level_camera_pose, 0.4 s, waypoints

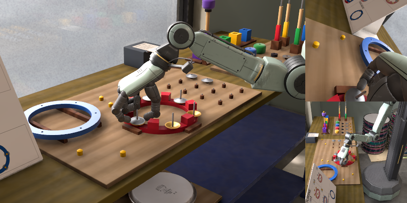R -38 510 1038, 0 100 0, -97 0 -26, 20, tips 22 29 129, 23 83 130, 8 53 79, -13 50 70. Camera 1320, 0 40 92, 100 -1 0
R490627509500600500403500474020t500500500i500500500m500500500r500500500

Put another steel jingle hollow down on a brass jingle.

R490626509500600500403500474026t500496500i499505500m500499504r500499505
